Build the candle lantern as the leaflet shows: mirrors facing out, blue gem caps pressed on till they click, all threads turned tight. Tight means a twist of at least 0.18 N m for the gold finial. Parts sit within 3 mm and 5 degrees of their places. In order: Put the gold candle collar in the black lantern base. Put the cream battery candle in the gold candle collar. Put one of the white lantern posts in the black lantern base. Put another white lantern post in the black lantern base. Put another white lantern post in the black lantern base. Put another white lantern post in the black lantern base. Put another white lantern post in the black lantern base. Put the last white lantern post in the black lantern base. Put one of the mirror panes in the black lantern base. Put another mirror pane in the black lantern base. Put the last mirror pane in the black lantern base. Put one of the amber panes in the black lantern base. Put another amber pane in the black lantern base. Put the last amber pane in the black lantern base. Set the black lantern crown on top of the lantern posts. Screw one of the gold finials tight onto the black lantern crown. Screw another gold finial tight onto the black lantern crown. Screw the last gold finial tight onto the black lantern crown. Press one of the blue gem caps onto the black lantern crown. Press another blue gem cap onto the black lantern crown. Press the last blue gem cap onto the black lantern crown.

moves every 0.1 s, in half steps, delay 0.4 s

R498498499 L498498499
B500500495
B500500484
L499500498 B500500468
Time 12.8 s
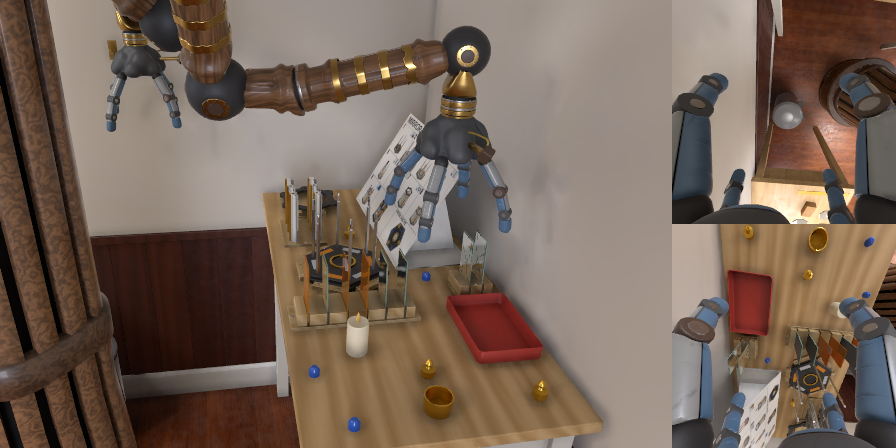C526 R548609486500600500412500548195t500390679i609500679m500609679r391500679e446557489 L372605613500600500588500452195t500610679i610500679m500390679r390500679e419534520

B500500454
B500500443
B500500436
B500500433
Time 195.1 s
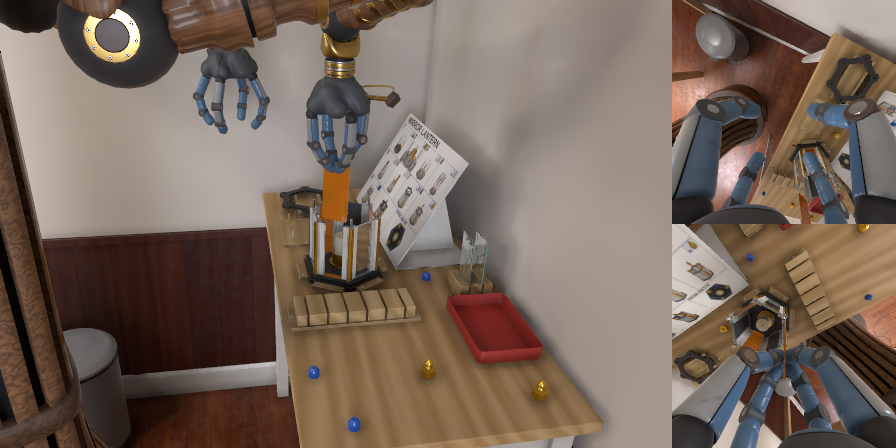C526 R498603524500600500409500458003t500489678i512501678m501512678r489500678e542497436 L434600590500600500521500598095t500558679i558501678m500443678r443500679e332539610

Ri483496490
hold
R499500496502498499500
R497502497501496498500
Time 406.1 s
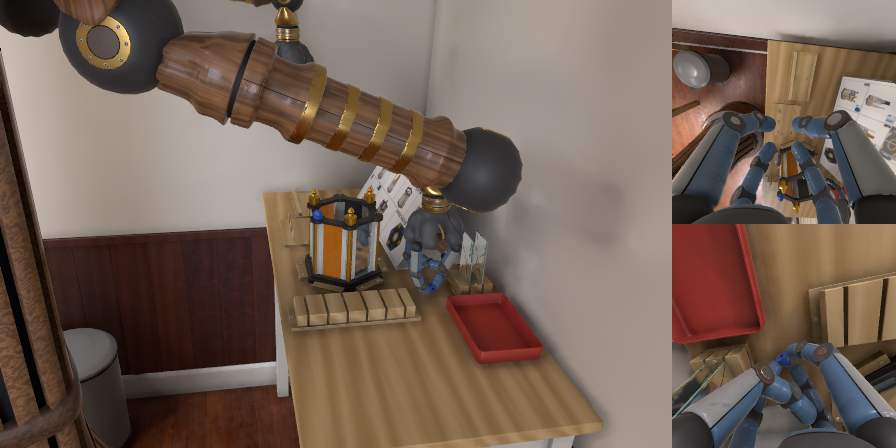C526 R552667515504600496430505571000t500534620i519499680m500527680r482499681e541564418 L466600615500600500548500588039t500529679i529500679m500471679r471500678e362518616

R499468498
R499458496
R498456492503500503500e508480493
R489464478509502508500
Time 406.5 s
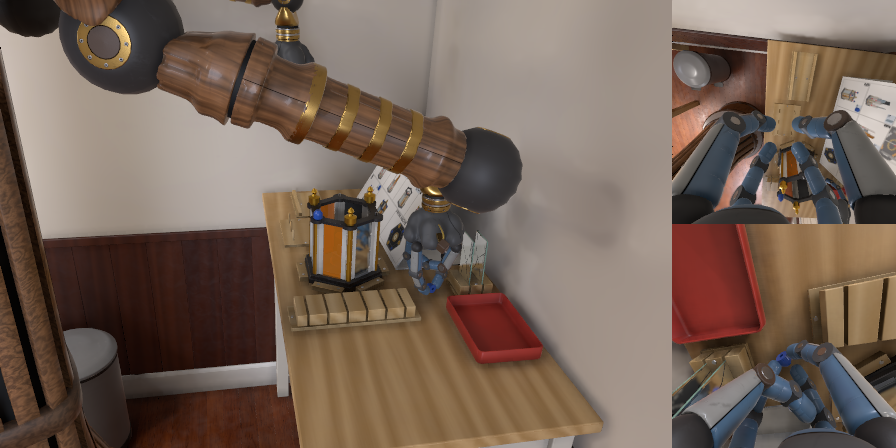C526 R552666515504600496430505571000t500534621i519499680m500527680r482498681e542564418 L466600615500600500548500588039t500529679i529500679m500471679r471500678e362518616

R482476460517504514500
R478488448524504518500
R479496442527504521500
R476500440527504521500e469540390
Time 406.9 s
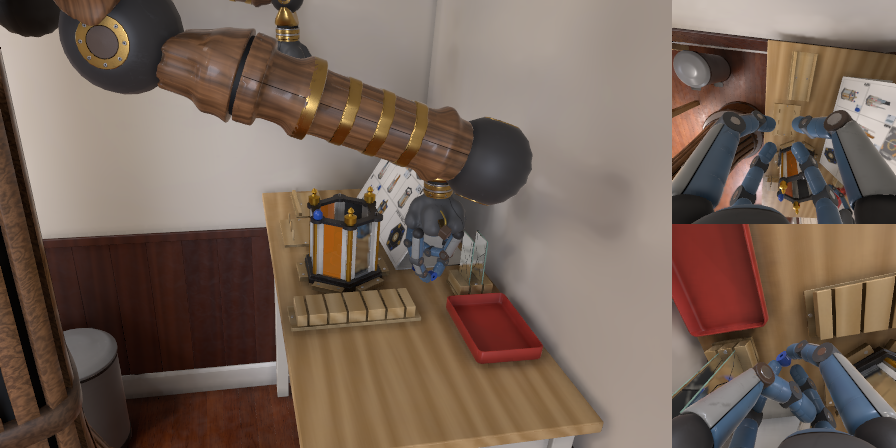C526 R551657513501600499431502572000t500534621i519499680m500527680r482498681e543560412 L466600616500600500548500588039t500529679i529500679m500471679r471500678e362518616

R474502441527504521500e462538394
R473502443526504524500e452546402
R473502443526504524500e444550408
R475500443526504524500
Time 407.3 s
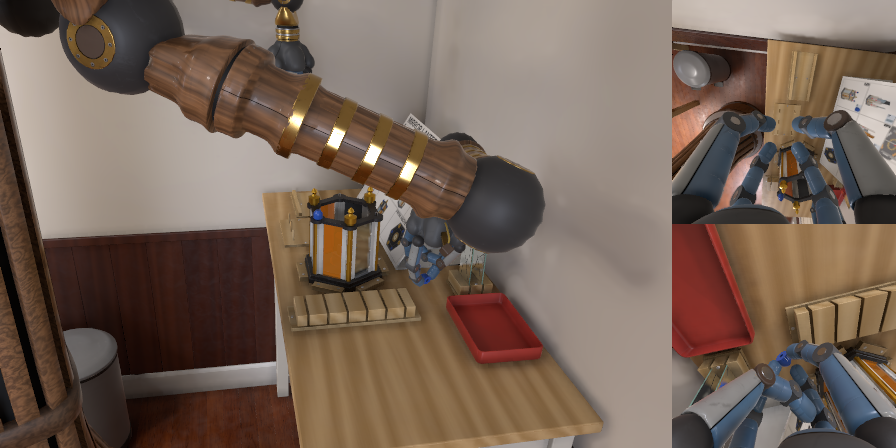C526 R545655502488597519434478572000t500534621i519499680m500527680r482498681e539567387 L466600615500600500548500588039t500529679i529500679m500471679r471500678e362518616

R475500443525504522500
R475502445525504522500
R473502445524504524500
R473502443524504524500
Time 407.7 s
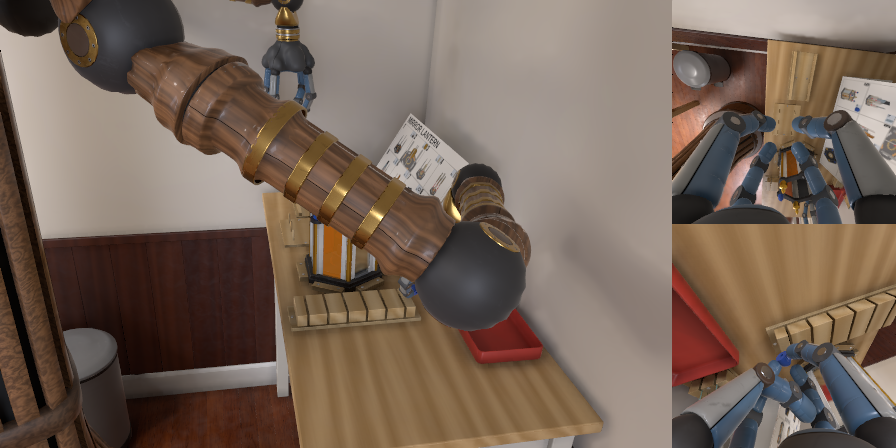C526 R539655490473588538442453567000t500534621i519499680m500527680r482498681e526577365 L466600615500600500548500588039t500529679i529500679m500471679r471500678e362518616

R473502443526504524500e431542456
R474506447523502522500
R477512451521502521500
R483528465515500516500
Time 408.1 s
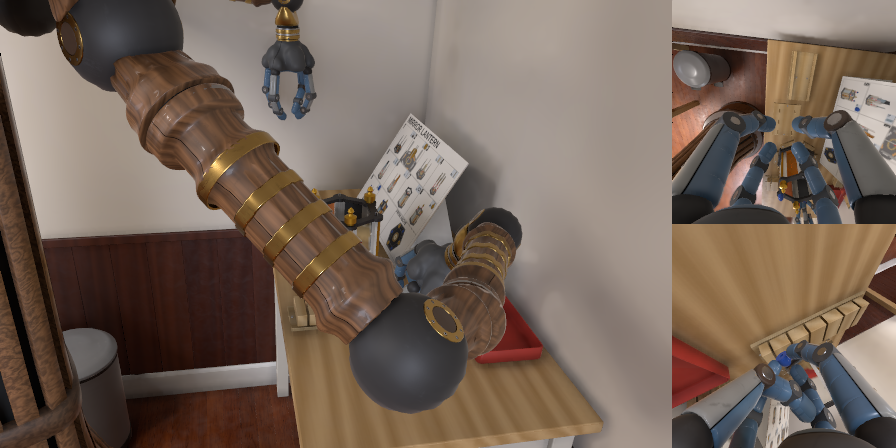C526 R533655479461574555454432558000t500534621i519499680m500527680r482498681e509588350 L466600615500600500548500588039t500529679i529500679m500471679r471500678e362518616

R490542482509500508500
R494546493
R498544499
R498534501498498501500e509506516
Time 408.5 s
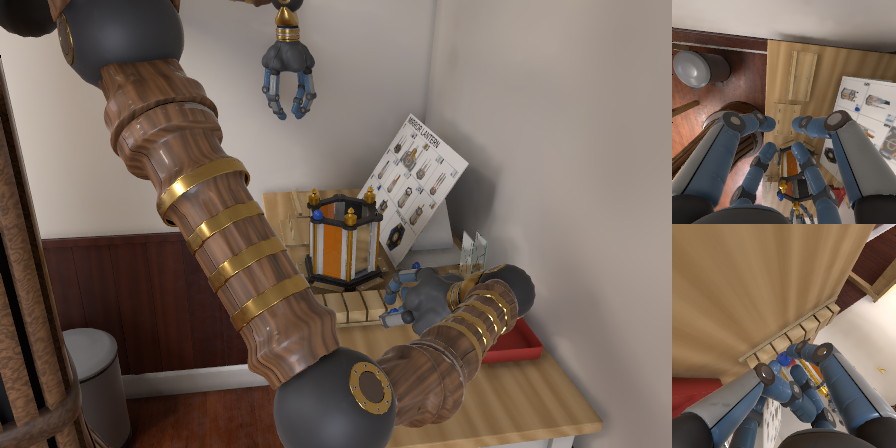C526 R528658469453557567466418546000t500534621i519499680m500527680r482498681e495596344 L466600615500600500548500588039t500529679i529500679m500471679r471500678e362518616

R499522498e510502512
R499514498e504502507
R498508499e502502506
R498504499e502502506
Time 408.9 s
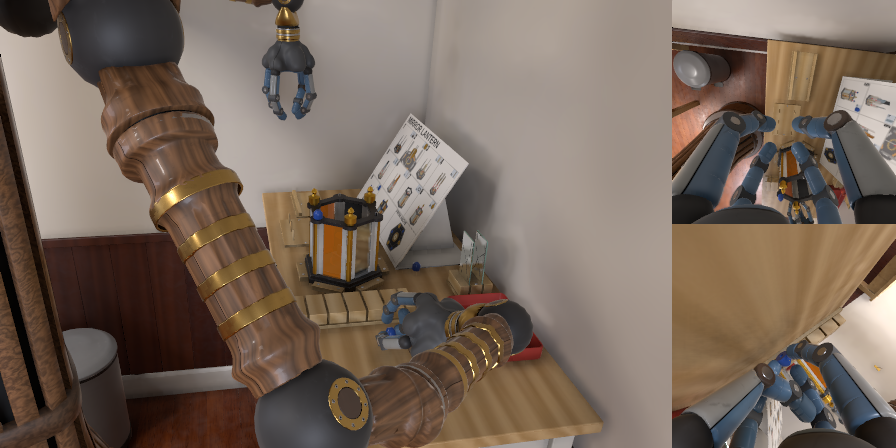C526 R527668468452556568468417545000t500534621i519499680m500527680r482498681e493600347 L466600615500600500548500588039t500529679i529500679m500471679r471500678e362518616

Re503502503
R500500500
hold
hold
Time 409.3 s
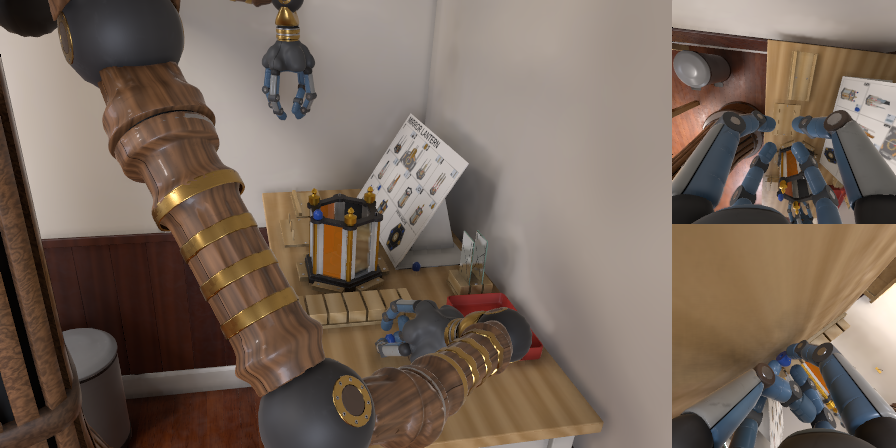C526 R527670468452556567467417545000t500534621i519499680m500527680r482498681e493601347 L466600615500600500548500588039t500529679i529500679m500471679r471500678e362518616

hold
Rt500500499i502500500r498500500
hold
Ri502500500r498500500
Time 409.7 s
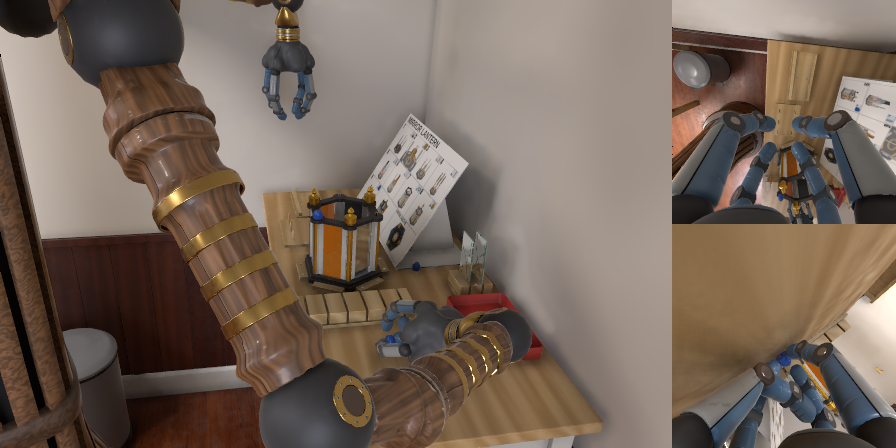C526 R527670468452556567467417546000t500534621i519499680m500527680r482498681e493601348 L466600615500600500548500588039t500529679i529500679m500471679r471500678e362518616

Rt500500499i502500500r498500500
Ri502500500r498501500
Ri502501500r498501500
Rt500500501i502501500r498501500
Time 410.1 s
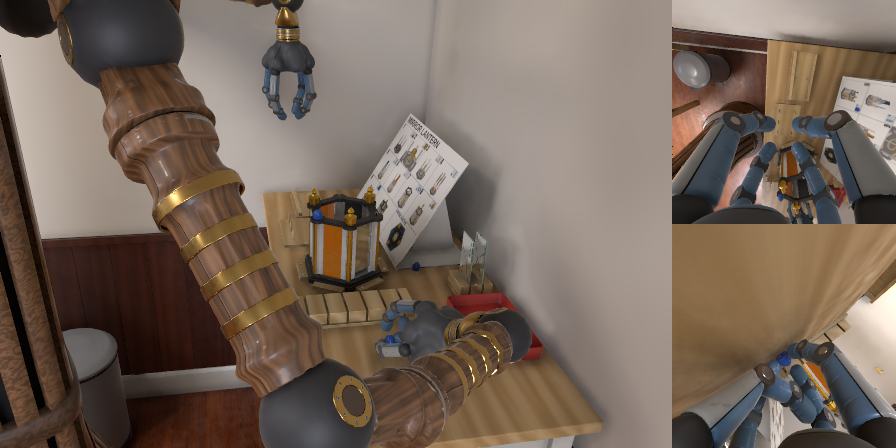C526 R527670468452556567467417546000t500534620i521499680m500527680r481498681e493601348 L466600615500600500548500588039t500529679i529500679m500471679r471500678e362518616

Rt500500502i502501500r498501500
Ri502500500r498501500
Rt500499499i502500500r498501500
Rt500499500i502500500r498500500
Rt500499499i502500500r498500500
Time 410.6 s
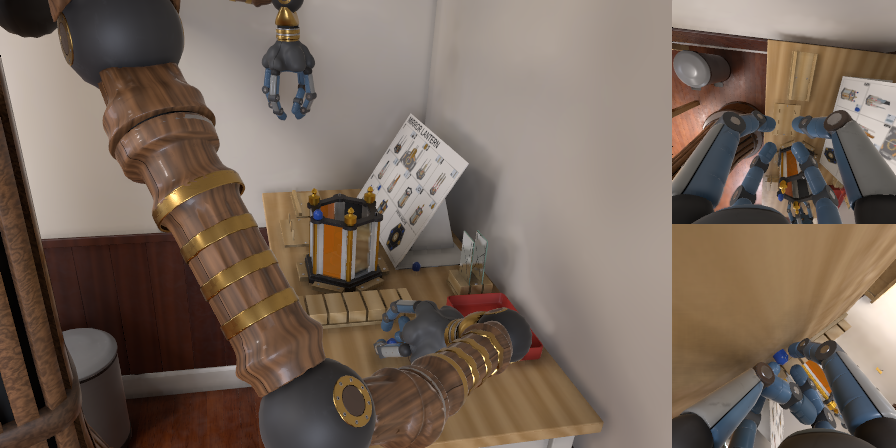C526 R527670468452556567467417546000t500534620i523500680m500527680r479499681e493601348 L466600615500600500548500588039t500529679i529500679m500471679r471500678e362518616

R498496499t500501500i506500500r494500500
R498484499t500501501r494500500
R498472499i503500499r494500500
R498464501498502499500r497500499
R498466501491502497500t500500501r499500498
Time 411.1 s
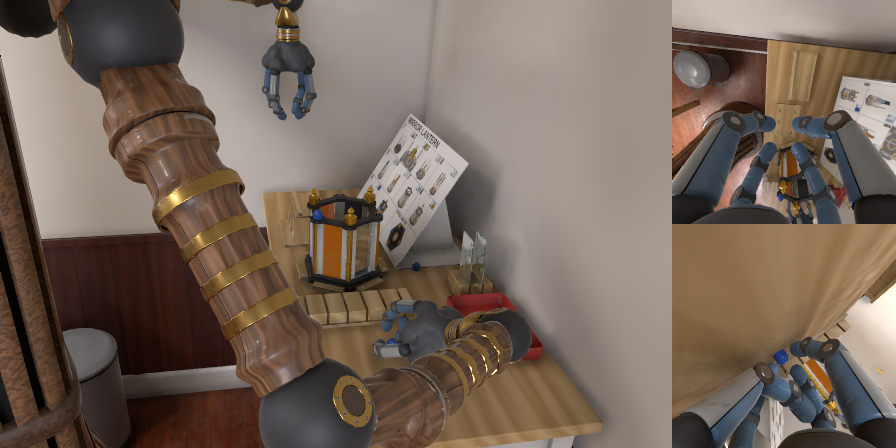C526 R527670468452556567467417546000t500533620i527500680m500527680r475500681e493601347 L466600615500600500548500588039t500529679i529500679m500471679r471500678e362518616

R498476501478504490500e535456483
R496486501469506486500t500500499
R494490502466506483500t500500498
R495494504463508482500t500500499
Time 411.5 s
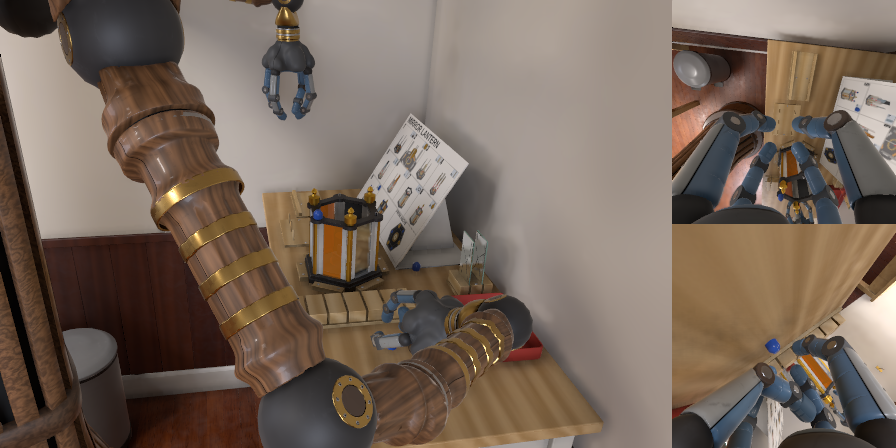C526 R527664468453559566467419549000t500534622i530500679m500527680r470500679e494598345 L466600615500600500548500588039t500529679i529500679m500471679r471500678e362518616

R495494504463508482500
R493494504465508481500t500500501
R495492504465510479500t500500501
R495492504465510479500t500500501
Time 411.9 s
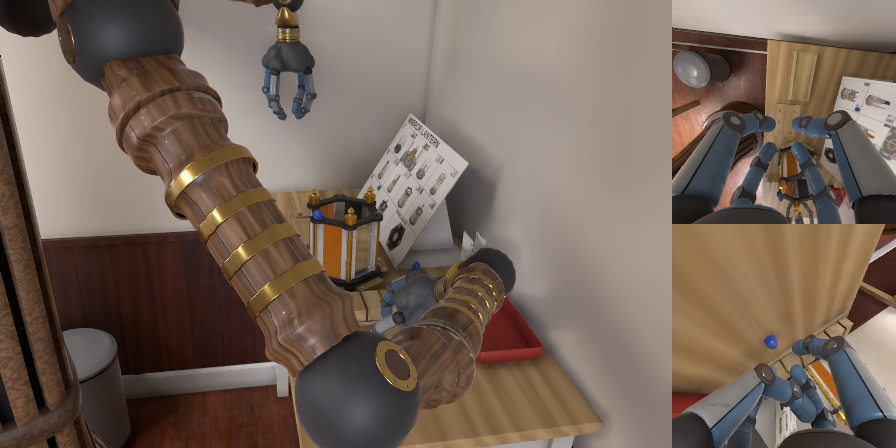C526 R527662468465579549461439570000t500534620i530500679m500527680r470500678e505586342 L466600615500600500548500588039t500529679i529500679m500471679r471500678e362518616

R495494504465510479500
R495496504464510477500
R493496504468510478500
R495496504472508481500
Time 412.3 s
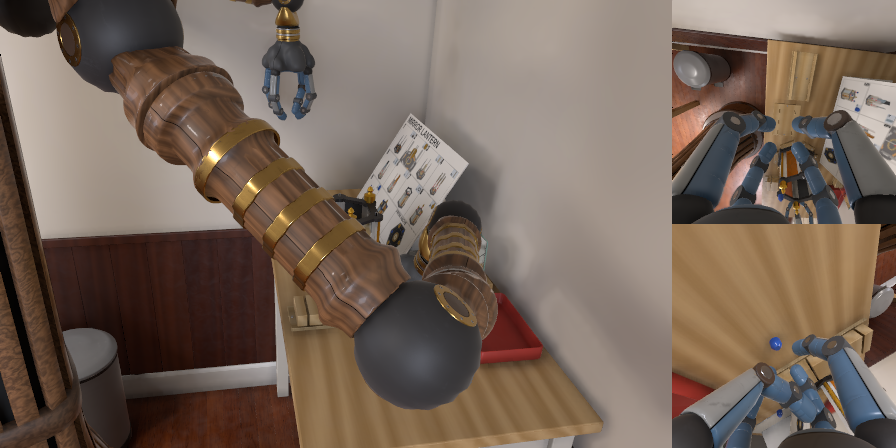C526 R527662468480594527460467585000t500534621i530500679m500527680r470500678e517576349 L466600615500600500548500588039t500529679i529500679m500471679r471500678e362518616

R496496501481506487500t500500499
R498498499492502494500
R497500497497500497500t500500501
R498500499498500499500t500500501
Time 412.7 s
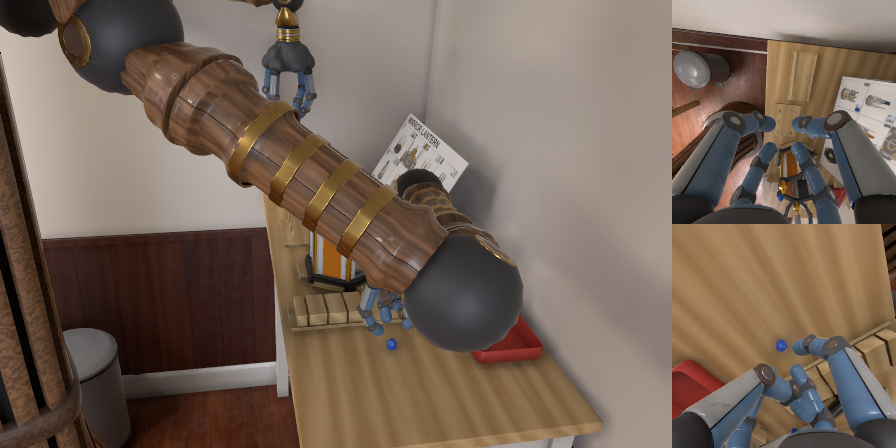C526 R527661469497600504464495593000t500534622i530500679m500527680r470500678e528572363 L466600615500600500548500588039t500529679i529500679m500471679r471500678e362518616

R498498499
hold
hold
hold
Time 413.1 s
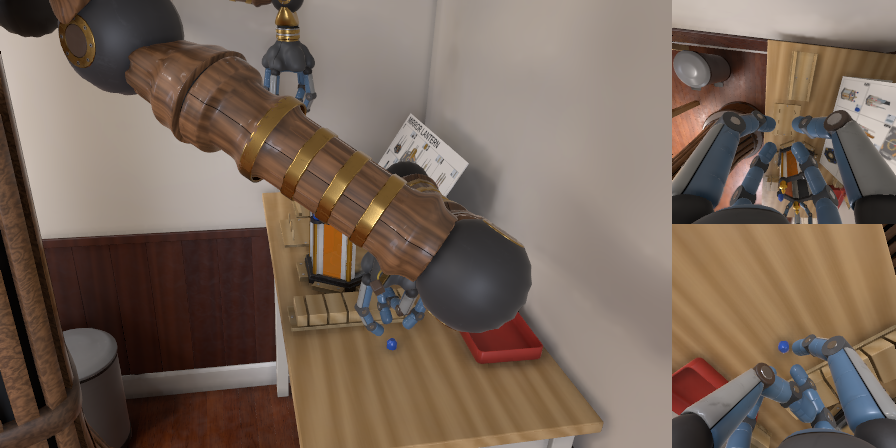C526 R527661469501600500465500594000t500534622i530500679m500527680r470500678e530572366 L466600615500600500548500588039t500529679i529500679m500471679r471500678e362518616

Rt500468543i496500500m500499499r504500501
Rt500441557i497500500m500500499r503500501
Rt500445547r503500500
Rt500470517
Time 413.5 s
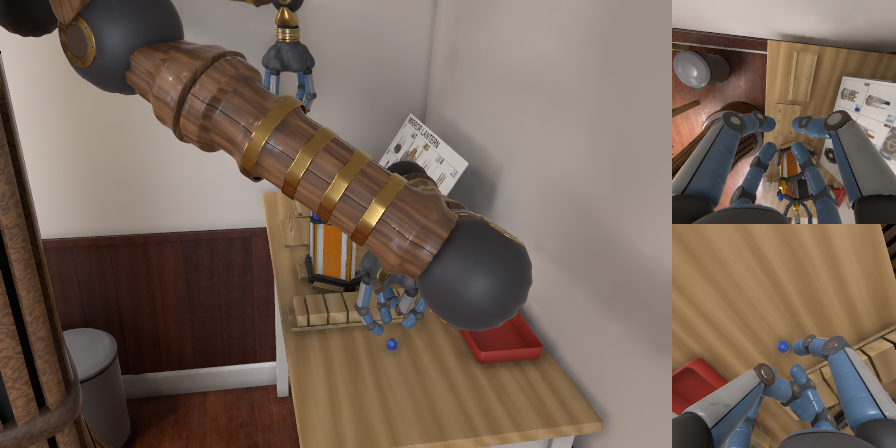C526 R527661469500600500465500594000t500534622i530500679m500527680r470500678e530572366 L466600615500600500548500588039t500529679i529500679m500471679r471500678e362518616

Rt500489504
Rt500497501
hold
hold
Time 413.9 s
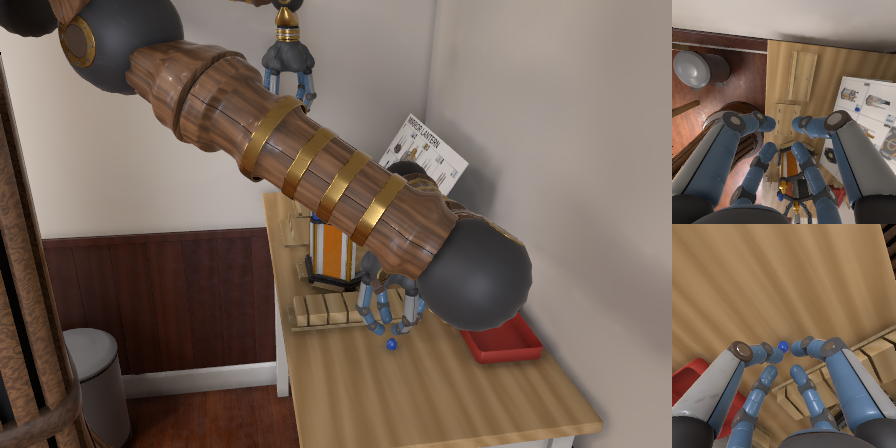C526 R527661469500600500465500594029t500478677i527500679m500526679r473500679e530572366 L466600615500600500548500588039t500529679i529500679m500471679r471500678e362518616

Rt500498501
hold
hold
hold
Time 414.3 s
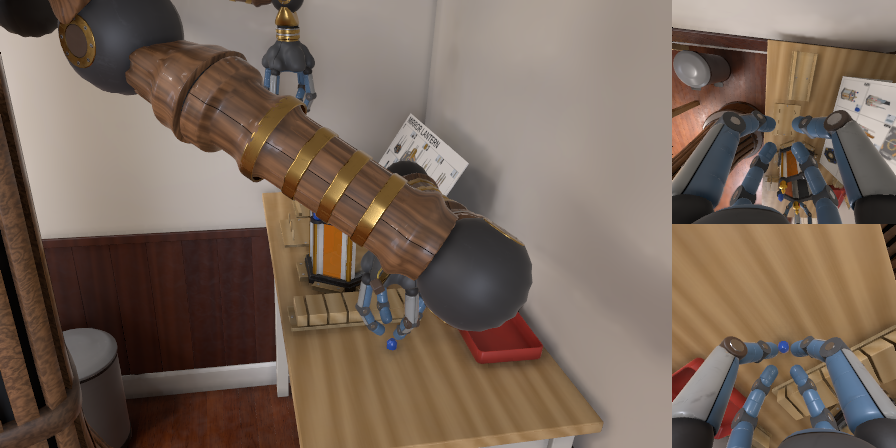C526 R527661469500600500465500594032t500475678i527500679m500527679r473500679e530572366 L466600615500600500548500588039t500529679i529500679m500471679r471500678e362518616

R499516498
R499530498
R499534498
R499532498
R499524498
R499512498
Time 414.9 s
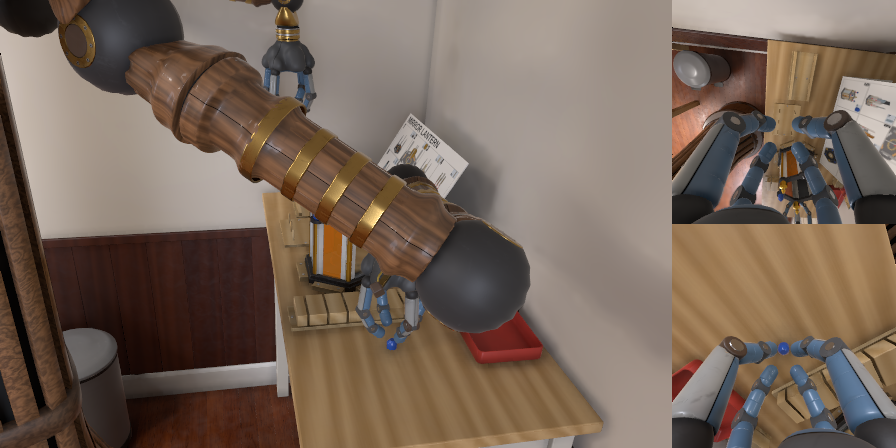C526 R527665469500600500465500594034t500473679i527500679m500527679r473500679e529573366 L466600615500600500548500588039t500529679i529500679m500471679r471500678e362518616

R499504498
hold
hold
R498500499501500502500t500506500i494500500m500495500r505500500
